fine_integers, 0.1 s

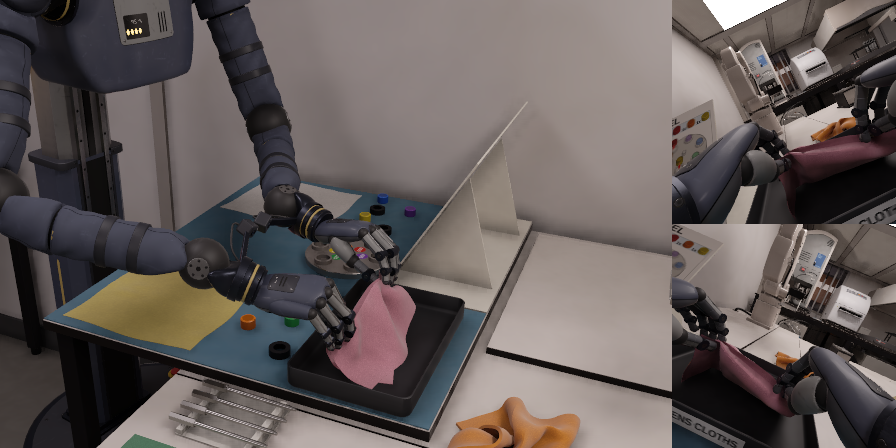R 634 -139 68, 41 39 -82, 85 16 50, 0, tips 13 53 119, 22 47 123, 3 57 126, -13 48 122, -28 50 109. L 613 -4 80, 67 -15 -73, -75 -14 -65, 0, tips 16 -53 122, 21 -70 125, 4 -66 125, -12 -65 122, -28 -67 109. Base. Camera 1152 -938 670, -50 76 -41, 83 56 2
63386,-13904,6825,17656,23177,8990,0,1333,5261,11915,2210,4679,12332,303,5673,12555,-1267,4815,12174,-2751,5016,10923,61268,-379,7957,-19300,17795,-9021,34,1596,-5251,12242,2119,-7001,12453,354,-6569,12524,-1241,-6514,12203,-2777,-6695,10940,0,0,0

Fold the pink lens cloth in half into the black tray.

63427,-13876,6875,17662,23182,8980,0,1922,7137,10706,1933,3423,11552,450,4542,12021,-1267,4808,12174,-2744,5013,10923,61417,-394,8401,-18896,17541,-9325,0,1573,-5549,12060,2118,-6938,12461,371,-6336,12454,-1239,-6519,12200,-2769,-6700,10938,8,0,-2
